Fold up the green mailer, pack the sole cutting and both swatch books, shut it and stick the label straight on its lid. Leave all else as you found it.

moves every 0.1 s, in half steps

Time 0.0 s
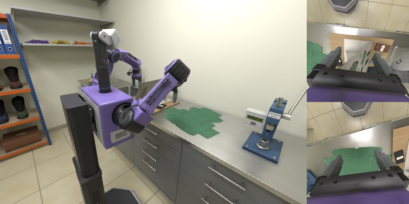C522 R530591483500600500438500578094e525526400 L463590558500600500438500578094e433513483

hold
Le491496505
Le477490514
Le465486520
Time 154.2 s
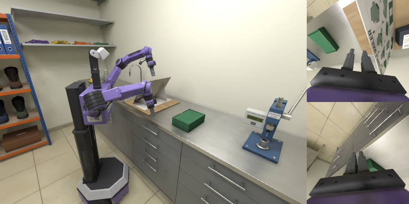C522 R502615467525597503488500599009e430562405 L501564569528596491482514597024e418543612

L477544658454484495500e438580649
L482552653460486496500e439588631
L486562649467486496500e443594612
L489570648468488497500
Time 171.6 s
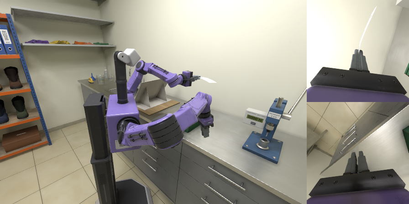C522 R574614408524597505480500598009e510560341 L579548484588500548500600501000e480539524

R567496537503548512500 L453644528503486503500
R565494541504548511500e548468586 L451646527503486503500
R561494546504548511500e547476588 L452644525505486504500
R548492560504548511500e545478593 L453632523503486503500
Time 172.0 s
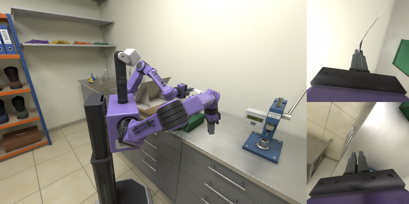C522 R585614415517598501509497600009e517554354 L571573489584500554498600503000e481539521

R536490579504548511500e540478604 L458620521503486503500
R518486606504548511500e533478615 L463604519503488503500
R502482627504548511500e527480625 L469592517503490503500
R490480644505548509500e522486631 L472580514502492501500
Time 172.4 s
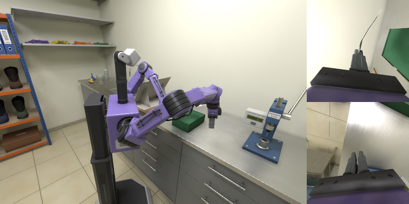C522 R589612430511599499535497594009e523550372 L565591492580500560496600505000e485541516

R482478651505548509500e517494636 L475574513502492501500
R481480655504548511500e514506639 L475572513501492503500
R479480654504546511500e510518639 L476572511501492503500
R480484648504542511500e507530634 L477572512503494503500
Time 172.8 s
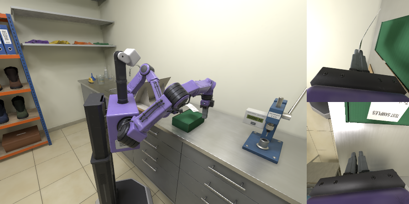C522 R586608453505600499559499581009e525550394 L561603494577500563495600506000e489543511

R479490635505538509500e503536619 L480572511507494505500
R477502608504528506500e500532591 L485570509509496508500
R477514579503518503500e497524562 L489570506512498512500
R477524553502510501500e498514536 L492570503515498515500
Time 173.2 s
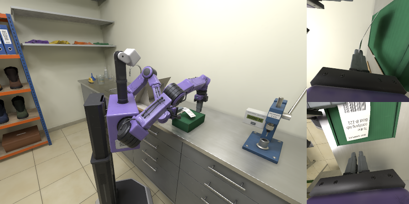C522 R582608472500600500572500570009e525555411 L558614495576500565491599510000e494547506

R478528536 L495566502517500516500
R484522521 L497548501514500513500
hold
R496504505 L500510500
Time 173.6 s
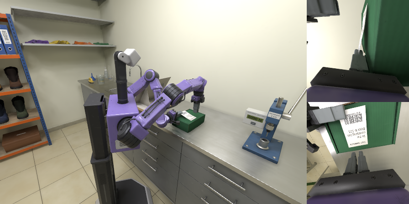C522 R579612477500600500573500568009e524556413 L558622495576500565484597518000e498552502

hold
hold
hold
R486532512 L497498497
